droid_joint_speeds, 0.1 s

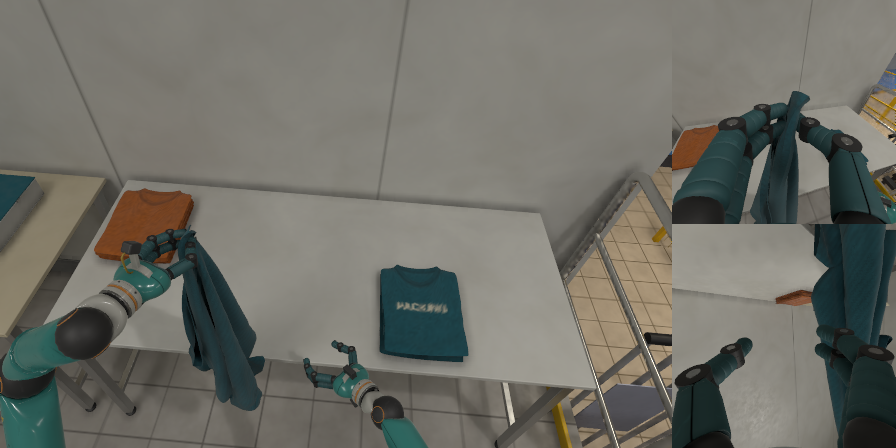R joints 104 123 -73 130 149 -19 -133, 498 -251 276, 66 67 -34, -71 71 1, 71, tips 0 -44 145, 12 43 147, -12 43 147. L joints 162 47 -50 77 -117 94 -42, 497 15 700, 94 -26 -21, -27 -96 0, 0, tips 0 14 145, 12 -4 146, -12 -2 147. Torso joints 374. Base. Camera 6 -286 1332, 67 3 -74, 8 -100 4

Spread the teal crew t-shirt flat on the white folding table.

[0.00, 0.00, 0.00, 0.00, 0.00, 0.00, 0.00, 0.44, 0.000, 0.000, 0.000, 0.000, 0.000, 0.000, 0.000, 0.000, 0.000, 0.00, 0.00, 0.00, 0.00, 0.00, 0.00, 0.00, 1.00, 0.000, 0.000, 0.000, 0.000, 0.000, 0.000, 0.000, 0.000, 0.000, 0.000, 0.000, 0.000, 0.00]
